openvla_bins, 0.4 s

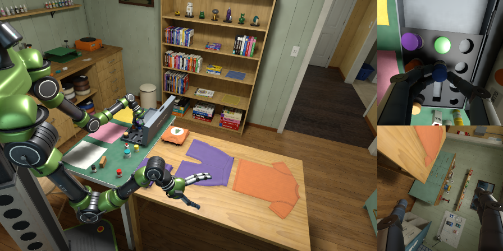R 57 279 944, 92 21 33, 29 -94 -19, 126, tips 0 -75 146, 12 74 147, -12 74 147. L -374 9 1711, -6 81 58, 94 24 -24, 20, tips 0 19 145, 12 -19 146, -12 -15 147. Base. Camera 1895, 6 -81 -58

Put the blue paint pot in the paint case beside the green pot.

128 128 128 128 128 128 255 128 128 128 128 128 128 128 128 128 127 133 132 128 128 128 10 128 128 128 128 128 128 128 128 128 128 128 128
